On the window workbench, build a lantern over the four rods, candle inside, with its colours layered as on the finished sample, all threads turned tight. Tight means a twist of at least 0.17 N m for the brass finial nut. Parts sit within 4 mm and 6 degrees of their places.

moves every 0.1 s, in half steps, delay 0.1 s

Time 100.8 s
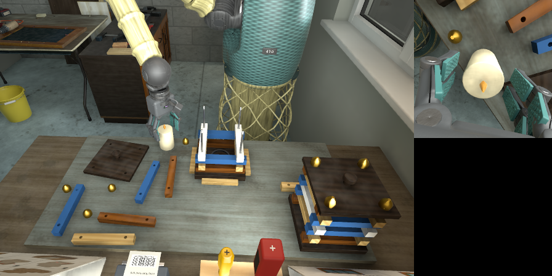C542 R464646427500600500425501434078e416508503

R503500499500500500469
hold
R500500500
hold
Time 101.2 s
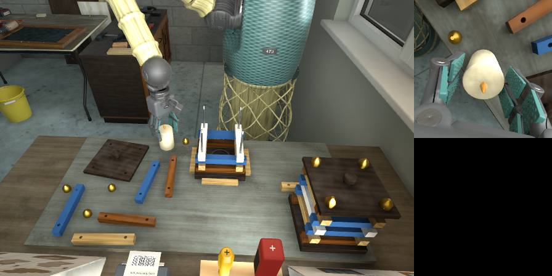C542 R464646427501600500425500434053e416508502

hold
hold
R502468501
R500434500499498502500e498480541
R503406499499488502500e493478557
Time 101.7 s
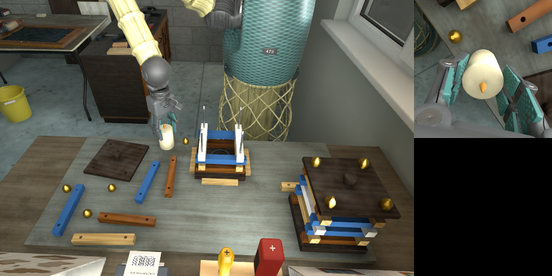C542 R464644427501600500425501434053e416507504

R504394500500480500500e494480562
R510390495500476500500e498480556
R520390491502474501500e505480541
R536394485502472501500
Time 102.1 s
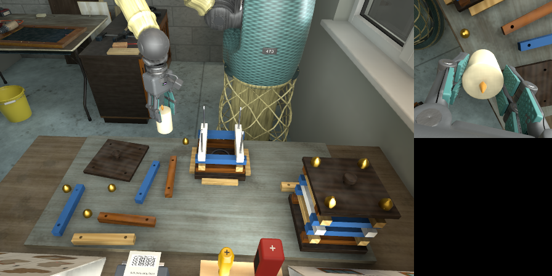C542 R465623427500600499434499425053e415503517

R553402476500474500500
R571418469500474500500
R583434465501474498500e537470457
R591450460501474498500e542474444
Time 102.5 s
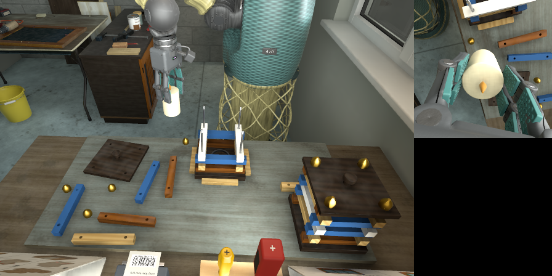C542 R473604423500600499448499415053e420496518

R597464459500474500500e548476435
R603478456498474499500
R603492456498474499500
R597520459499474497500
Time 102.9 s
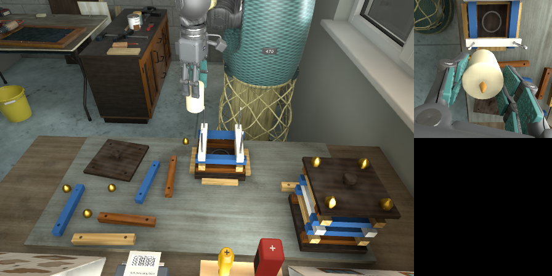C542 R492594415499600500466500406053e431490504

R583550465499474497500e544512414
R555576476498476499500e527526423
R527590486498478499500
R509580496499484497500
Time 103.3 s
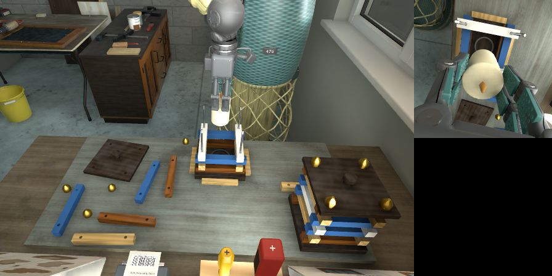C542 R513602407499600500486500401053e442491487

R502560501498490499500
R499532502
R501510503500498500500
hold
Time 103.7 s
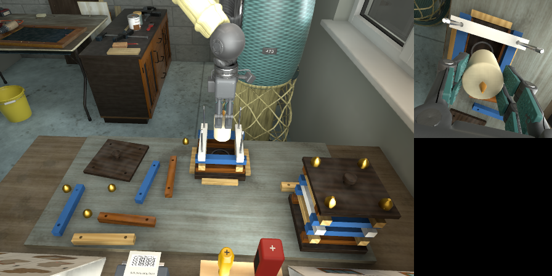C542 R514616406500600499495499400053e443495480

hold
hold
hold
R500530500
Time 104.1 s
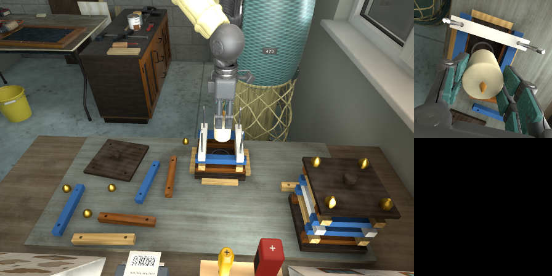C542 R514616406500600500495500400053e443495479

R500562500e506522468
R498580499e507530459
R498580499e509530459
R499564502e510524466
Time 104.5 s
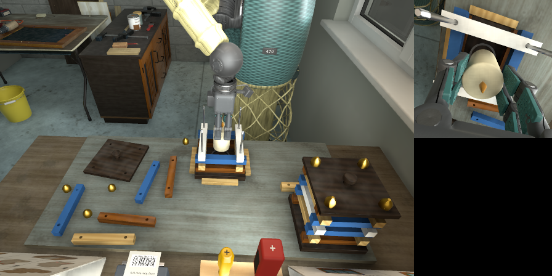C542 R514629406500600500495500400053e444499474

R501544503e508516476
R502522501e505508489
Re502504497
hold
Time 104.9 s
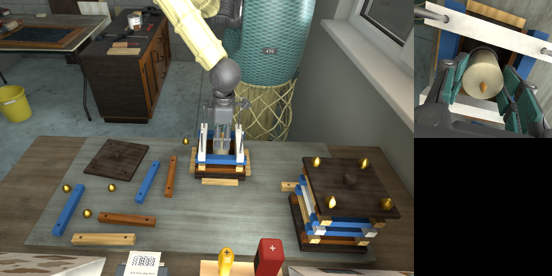C542 R514638406500600500495500400053e446503468

hold
hold
R500504500
R500508500
R500510500
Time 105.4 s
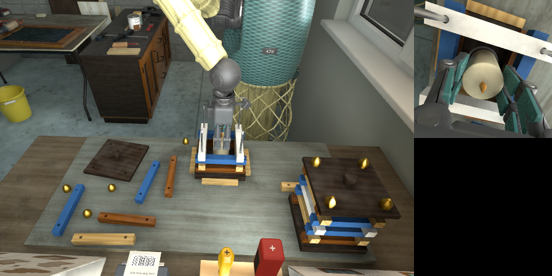C542 R514638406500600500495500400053e446503468

R500508500
R502508501
R502508501
R500506500
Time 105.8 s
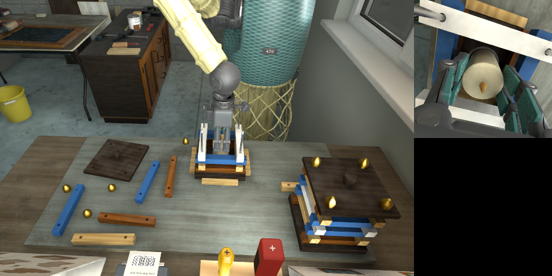C542 R514640406500600500495500400053e446504467

R500498500
hold
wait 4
R500500500500500500511
hold
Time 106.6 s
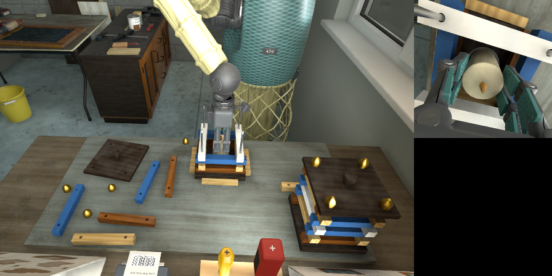C542 R514641406500600500495500400053e446504467

hold
hold
hold
R502482501
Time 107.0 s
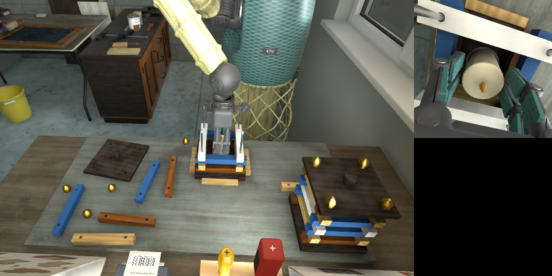C542 R513641406500600500495500400064e446504467

R502454501
R500428500500502500500
R500412500500506500500e488468545
R499412497500516500500e491468544
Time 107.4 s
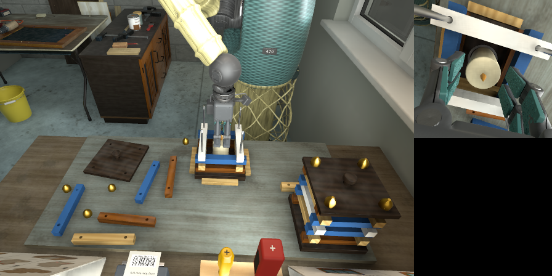C542 R513632406500600500495500400064e445500472

R493422496500528500474e498468541
R483434494502534501500e499470539
R472438492502536501500e497474538
R459450486500536500500e492480535
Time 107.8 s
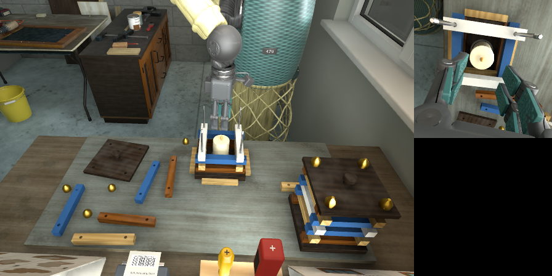C542 R512616406501600499480500402054e444493481

R446464480500536500500e488488530
R437484480500536500500e488496523
R436500478502536501500e489502514
R436510478501536503500e490504508
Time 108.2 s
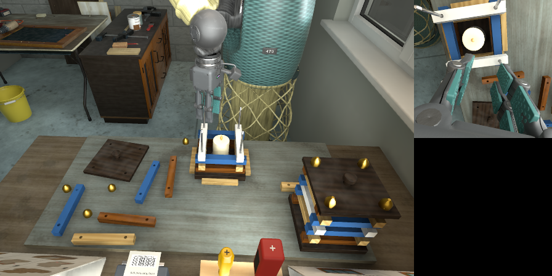C542 R501607402501600500451500413038e441490488

R436518478499536502500e492506502
R437524480499536502500e493506500
R437524480499536502500e495506497
R439526481500534500500
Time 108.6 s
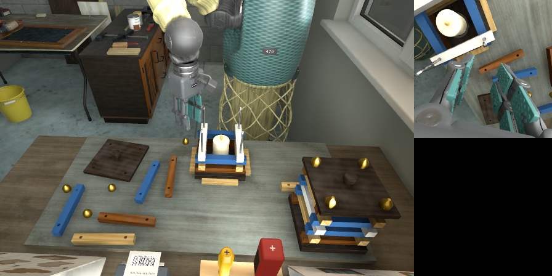C542 R486610397500600500429500429038e439492489

R439526481500534500500
R439530481499536502500
R442532480499536502500
R445536482500536500500
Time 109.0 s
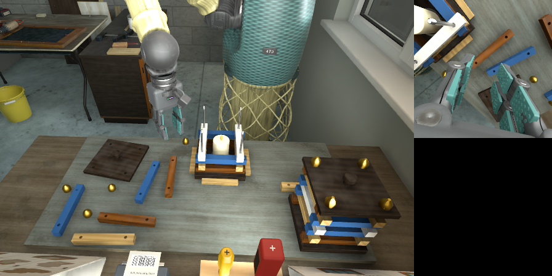C542 R473616393500600500413500450038e438494487

R447540483500536500500e496518481
R452548486499536502500e498520477
R459554486499536502500
R465558488499536502500
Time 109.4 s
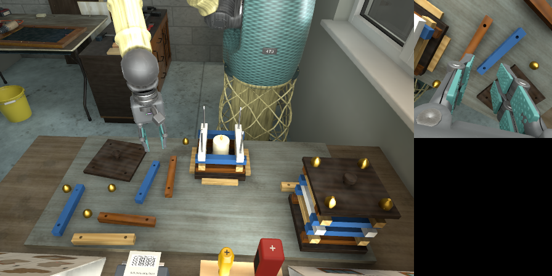C542 R461626389501600500403501476038e437498483

R473560490499534502500
R482566496500534500500
R490568496500536500500e513524461
R496564500499530502500e513522464
